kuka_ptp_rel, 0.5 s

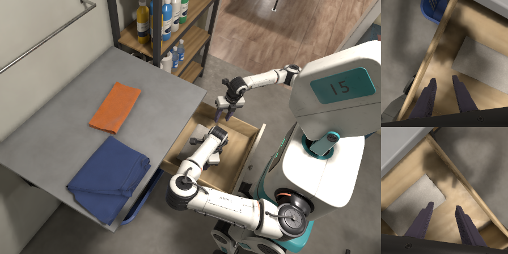R joints 61 51 -69 113 -109 92 -78, 424 -216 140, 5 3 -100, -69 -72 -6, 51. L joints 92 22 -107 112 -97 74 -50, 372 50 132, 4 0 -100, 62 -78 3, 37. Torso joints 335. Base. Camera 262 584 1201, 21 -52 -83, -84 -53 12

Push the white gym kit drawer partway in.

R: PTP_REL {A1 8.00, A2 -1.18, A3 4.97, A4 0.55, A5 4.96, A6 5.50, A7 -1.20}
R: GRIP(56.8)
L: PTP_REL {A1 3.20, A2 4.98, A3 -0.94, A4 10.65, A5 -2.42, A6 0.74, A7 -12.88}
L: GRIP(40.4)
